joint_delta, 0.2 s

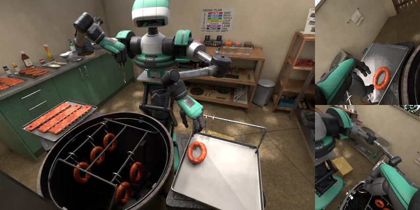R joints 101 30 -70 82 129 -94 -34, 399 -24 1314, -20 -3 -98, -19 98 1, 0, tips 14 42 124, 16 53 126, 6 45 66, -10 41 59, -21 41 54. L joints 78 49 -72 90 42 -107 88, 547 343 1112, -8 8 -99, -50 -87 -3, 31, tips 15 -24 125, 24 -70 125, 6 -70 125, -10 -40 66, -21 -39 60. Torso joints 377. Base. Camera 1045 394 1566, -77 -30 -56, -32 95 -6

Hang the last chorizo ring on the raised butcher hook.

R499501500502500501500500t502506498i501494498m500500499r500500500l500500500 L471464496414513499572499t500500500i500499500m500500500l500500500 T501 B500500500
